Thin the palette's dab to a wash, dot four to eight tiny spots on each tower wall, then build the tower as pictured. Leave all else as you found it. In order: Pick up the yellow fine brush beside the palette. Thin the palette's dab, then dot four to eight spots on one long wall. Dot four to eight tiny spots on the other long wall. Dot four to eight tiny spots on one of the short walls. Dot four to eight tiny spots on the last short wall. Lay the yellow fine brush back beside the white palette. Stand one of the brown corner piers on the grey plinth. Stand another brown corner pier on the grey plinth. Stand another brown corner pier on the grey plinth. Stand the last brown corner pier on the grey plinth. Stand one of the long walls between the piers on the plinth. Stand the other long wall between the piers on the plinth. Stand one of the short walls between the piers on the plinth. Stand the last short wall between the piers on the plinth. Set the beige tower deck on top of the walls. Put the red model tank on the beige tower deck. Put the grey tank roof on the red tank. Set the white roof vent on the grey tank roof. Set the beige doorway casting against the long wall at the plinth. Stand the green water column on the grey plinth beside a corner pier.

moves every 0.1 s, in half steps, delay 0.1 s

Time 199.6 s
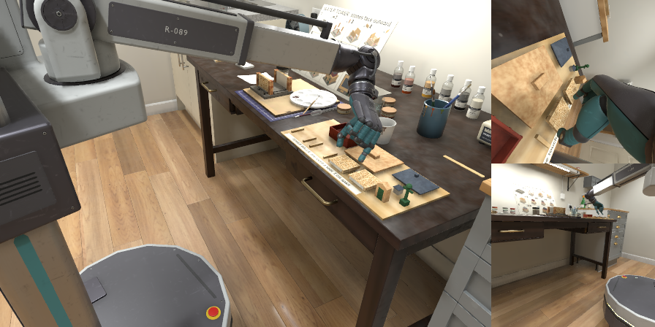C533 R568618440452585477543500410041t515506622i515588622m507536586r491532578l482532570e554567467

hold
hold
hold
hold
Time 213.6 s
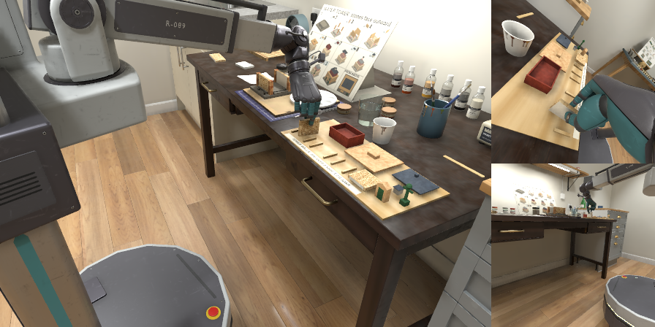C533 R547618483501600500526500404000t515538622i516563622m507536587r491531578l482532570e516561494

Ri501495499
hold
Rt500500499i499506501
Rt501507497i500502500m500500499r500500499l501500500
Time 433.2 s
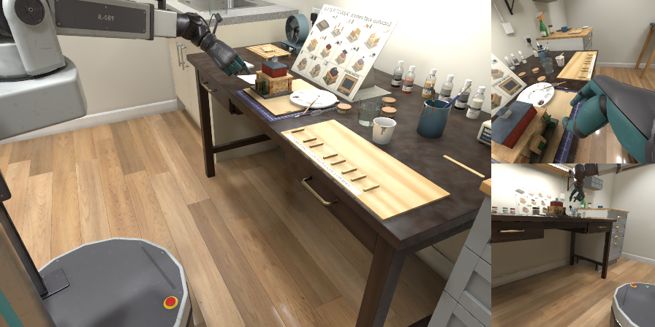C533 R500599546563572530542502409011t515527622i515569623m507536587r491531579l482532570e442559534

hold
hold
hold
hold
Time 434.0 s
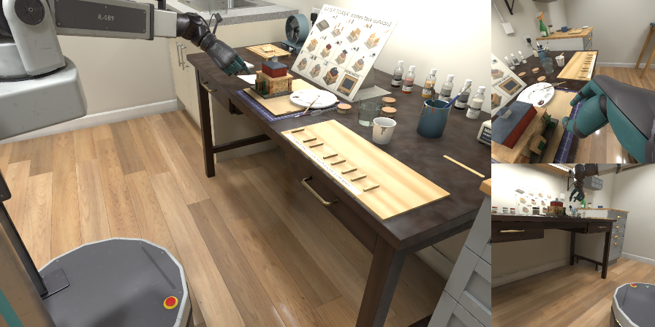C533 R500599546563572530542502409011t515527622i515569623m507536587r491531579l482532570e442559534

done
